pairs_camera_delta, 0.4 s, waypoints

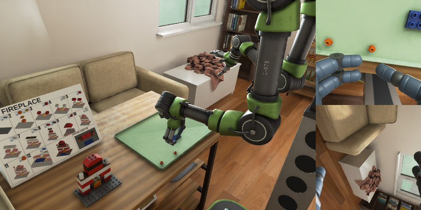R 361 -257 1454, -47 5 88, -30 -95 -10, 126, tips 0 -75 146, 12 74 147, -12 74 147. L 77 164 1068, -1 87 49, 63 -37 68, 18, tips 0 18 130, 12 -17 130, -12 -16 130. Base. Camera 751, 4 -87 -50

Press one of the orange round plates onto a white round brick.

R: position x=-1 y=+0 z=+0 rotation rx=-0.3 ry=+0.0 rz=+0.0 thumb thumb_x=+0 thumb_y=+0 thumb_z=+0 index index_x=+0 index_y=+0 index_z=+0 middle middle_x=+0 middle_y=+0 middle_z=+0 | L: position x=+7 y=+35 z=+25 rotation rx=+0.5 ry=+2.6 rz=+3.4 grip=+1 thumb thumb_x=+0 thumb_y=+1 thumb_z=+0 index index_x=+0 index_y=+0 index_z=+0 middle middle_x=+0 middle_y=+0 middle_z=+0 | base forward=+1 left=-1 turn_left=+0.0
